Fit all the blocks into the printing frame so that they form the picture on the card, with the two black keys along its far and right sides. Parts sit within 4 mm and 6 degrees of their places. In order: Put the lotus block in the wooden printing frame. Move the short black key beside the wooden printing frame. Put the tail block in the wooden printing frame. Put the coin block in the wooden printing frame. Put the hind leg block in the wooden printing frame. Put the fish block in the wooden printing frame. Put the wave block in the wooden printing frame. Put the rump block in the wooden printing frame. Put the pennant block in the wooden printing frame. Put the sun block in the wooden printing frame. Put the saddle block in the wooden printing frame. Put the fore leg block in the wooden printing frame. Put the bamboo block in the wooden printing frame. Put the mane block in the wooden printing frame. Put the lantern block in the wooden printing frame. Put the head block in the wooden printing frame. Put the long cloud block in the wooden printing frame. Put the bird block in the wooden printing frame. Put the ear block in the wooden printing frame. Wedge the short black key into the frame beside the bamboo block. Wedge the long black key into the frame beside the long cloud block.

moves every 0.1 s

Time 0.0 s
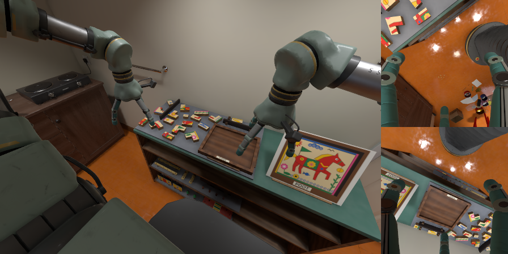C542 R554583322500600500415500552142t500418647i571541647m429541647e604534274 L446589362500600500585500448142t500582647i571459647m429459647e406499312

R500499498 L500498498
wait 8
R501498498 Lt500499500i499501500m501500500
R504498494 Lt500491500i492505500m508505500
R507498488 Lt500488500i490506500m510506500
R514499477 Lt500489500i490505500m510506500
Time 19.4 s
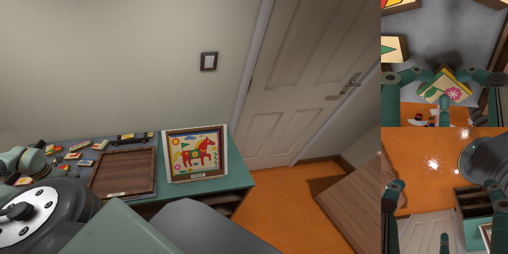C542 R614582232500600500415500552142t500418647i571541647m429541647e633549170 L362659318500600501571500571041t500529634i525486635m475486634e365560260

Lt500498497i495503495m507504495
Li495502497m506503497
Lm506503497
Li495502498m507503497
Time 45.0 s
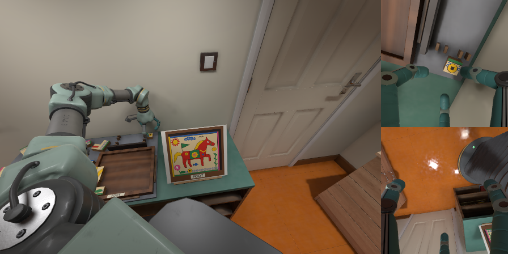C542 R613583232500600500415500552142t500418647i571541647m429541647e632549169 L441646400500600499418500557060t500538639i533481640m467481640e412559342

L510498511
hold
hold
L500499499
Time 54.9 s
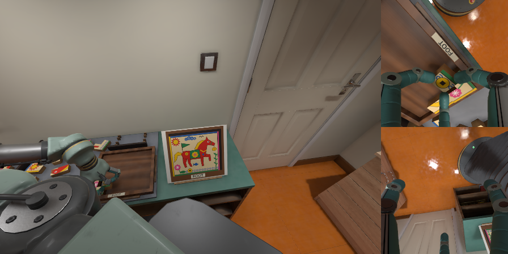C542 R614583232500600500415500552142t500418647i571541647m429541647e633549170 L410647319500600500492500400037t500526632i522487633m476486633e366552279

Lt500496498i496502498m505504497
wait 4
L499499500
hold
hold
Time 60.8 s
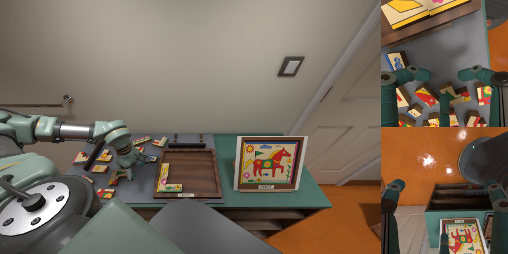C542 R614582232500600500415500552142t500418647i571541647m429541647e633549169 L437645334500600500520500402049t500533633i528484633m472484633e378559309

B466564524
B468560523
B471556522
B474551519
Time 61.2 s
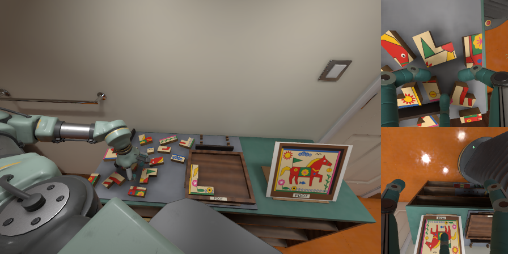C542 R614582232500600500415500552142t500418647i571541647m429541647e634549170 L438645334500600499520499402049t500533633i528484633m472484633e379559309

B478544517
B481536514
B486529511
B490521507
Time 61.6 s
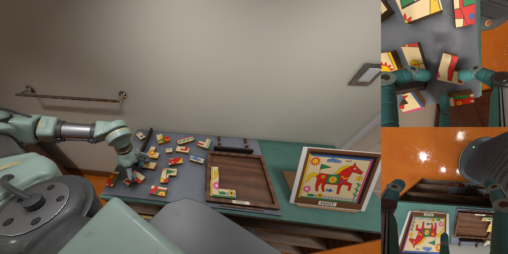C542 R614582232500600500415500552142t500418647i571541647m429541647e634549169 L438646334500600499520499402049t500533633i528484633m472484633e379559309

B494512504
hold
hold
hold
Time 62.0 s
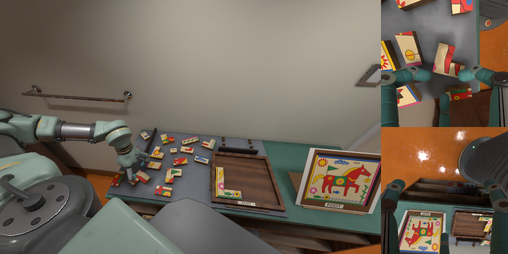C542 R614583232500600500415500552142t500418647i571541647m429541647e633550169 L438645335500600500520500402049t500533633i528484633m472484633e379559309

hold
hold
hold
hold
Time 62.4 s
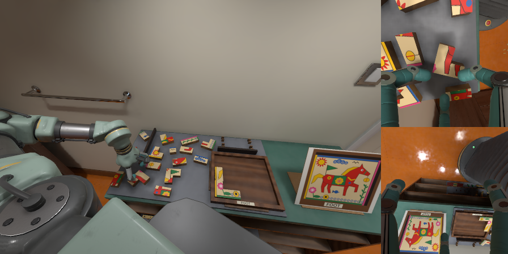C542 R613582232500600500415500552142t500418647i571541647m429541647e633549170 L437645334500600500520500402049t500533633i528484633m472484633e378559309

hold
hold
L501502499
L501507499
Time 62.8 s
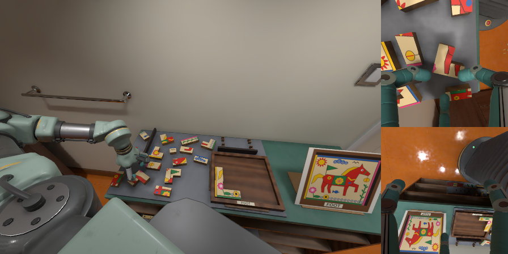C542 R614582232500600500415500552142t500418647i571541647m429541647e633549170 L437645335500600500520500402049t500533633i528484633m472484633e378559309

L502514500
L502519500501501500500
L503522501
L502522500
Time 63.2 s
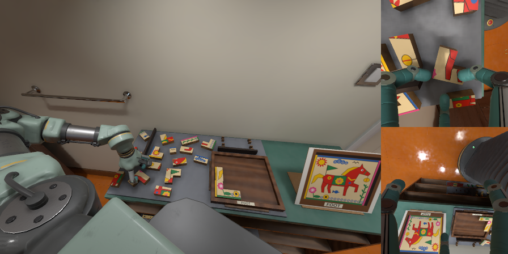C542 R614582232500600500415500552142t500418647i571541647m429541647e633549170 L438652335500600500519500402049t500533633i528484633m472484633e380560312

L501520500
L500516499500500500500
L500511499
L500507499
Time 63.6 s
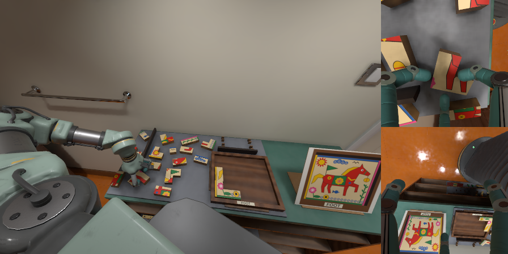C542 R614582232500600500415500552142t500418647i571541647m429541647e633549170 L438658335500600500519500402049t500533633i528484633m472484633e382562315

hold
hold
hold
Lt500496499i496502499m504502499
Lt500488499i489506499m510506499
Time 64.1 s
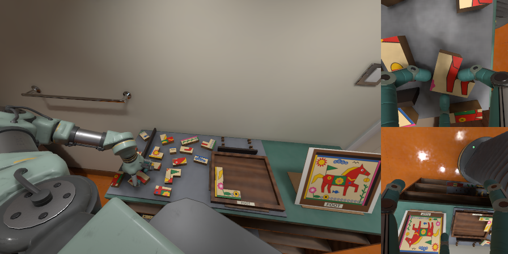C542 R614582232500600500415500552142t500418647i571541647m429541647e633549170 L438659335500600500519500402048t500532633i528484633m472484633e383562316

hold
Lt500503501i499501500m501501500
Lt500502498i497502497m503502497
Lt500499497i495504495m506504495
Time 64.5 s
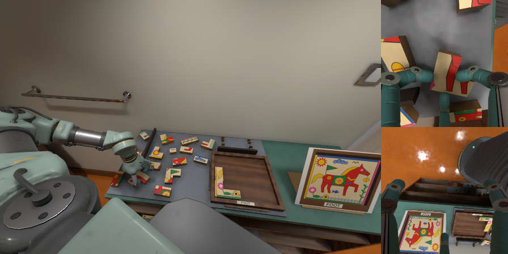C542 R614583232500600500415500552142t500418647i571541647m429541647e633549170 L438659335500600500519500402041t500530634i524486633m476486633e382562316

Lt500499498i497502497m504502497
Lt500498499i496502498m504502498
Lt500497499m505502498
Lt500496498i495503497m506503497
Li494503497
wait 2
L499496499
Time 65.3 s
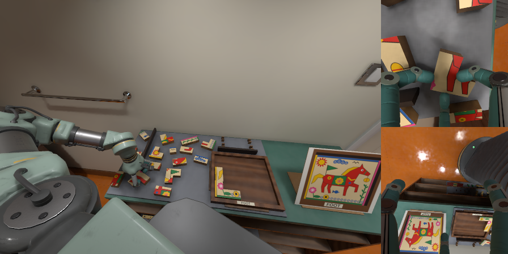C542 R614582232500600500415500552142t500418647i571541647m429541647e633549170 L438659335500600500519500402041t500530633i524487632m476486632e382562316

L499492499m506504497
L500484499
L501477499
L506473498500497500500
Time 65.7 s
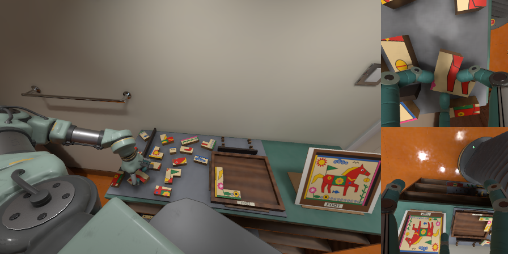C542 R614582232500600500415500552142t500418647i571541647m429541647e633549170 L438655335500600500519500402041t500530633i524487632m476487632e381561314

L514473498500492500500
L530478496500483500500
L546484495500475500500
L561491493500466500500
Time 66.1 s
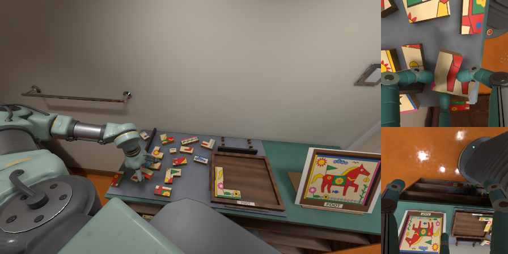C542 R614582232500600500415500552142t500418647i571541647m429541647e633549170 L447647334500600500535500406041t500530633i524487632m476487632e384561318

L570496492500461500500e557515557
L575498491500458500500
L576499491500458500500
L576498491500457499500
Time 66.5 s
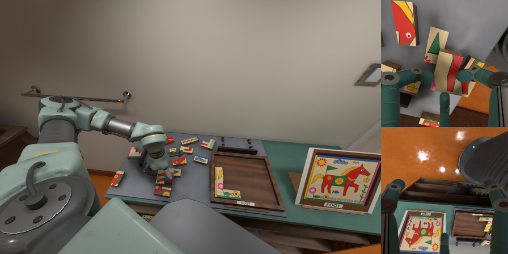C542 R613583232500600500415500552142t500418647i571541647m429541647e633549169 L472647331499600500574501433041t500530633i524487632m476487632e405567337

L575499490500457499500
L575498490500457499500
L576499490500457500500
L576499491500457500500
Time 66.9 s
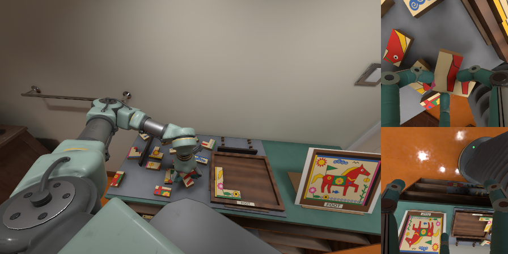C542 R613583232500600500415500552142t500418647i571541647m429541647e632549169 L498647328500600500597500477041t500530633i524487632m476487632e432576348

L576499491500457500500
L575498491500457499500
L574498491501458499500
L568498491501461499500
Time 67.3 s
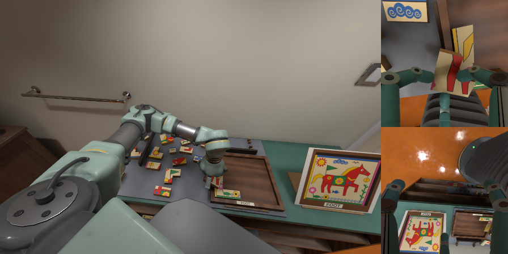C542 R613583232500600500415500552142t500418647i571541647m429541647e632549169 L524647325500600500596501528041t500530633i524487632m476487632e458584349

L560499492501465500500
L545499494500474499500
L529499496500482499500
L514498498500491499500i495504498m505504497
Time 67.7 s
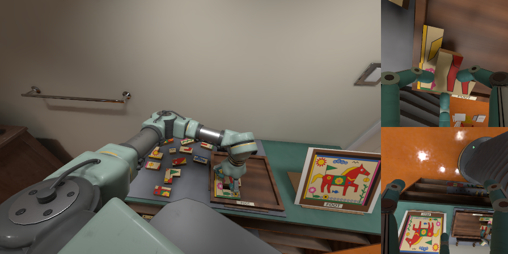C542 R613583232500600500415500552142t500418647i571541647m429541647e632549169 L542647323500600500580501560041t500530633i524487632m476487632e475588346

hold
hold
L499499500
hold
hold
